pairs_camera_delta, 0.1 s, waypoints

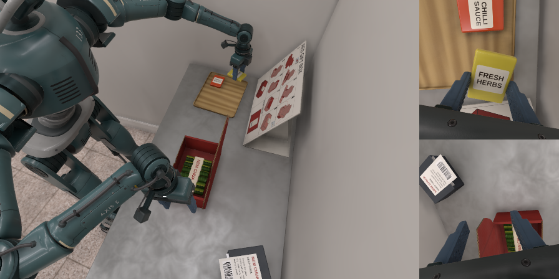R -77 173 681, 20 61 77, -96 -6 29, 64. L 135 -307 1225, -4 58 82, 60 -64 48, 54. Base. Camera 1658, 5 -57 -82

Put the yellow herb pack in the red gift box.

R: position x=+0 y=+0 z=+1 rotation rx=+0.5 ry=+0.1 rz=+0.0 | L: position x=+0 y=-15 z=-23 rotation rx=+0.0 ry=+0.3 rz=+0.9 grip=-4 | base forward=+1 left=+0 turn_left=+0.0
